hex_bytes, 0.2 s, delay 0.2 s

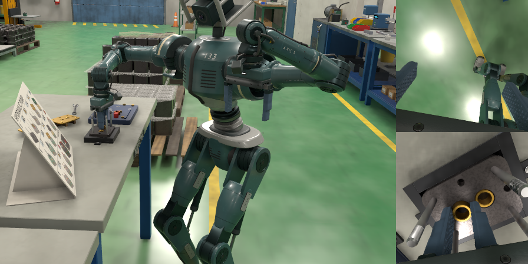R -373 575 1705, 0 100 0, -28 0 -96, 22. L 139 329 1121, 1 100 -1, -76 1 65, 110. Base. Camera 623, 1 33 94, 100 -3 0

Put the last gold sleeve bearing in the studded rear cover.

800800805800800800FFF800800800800800800000800800800
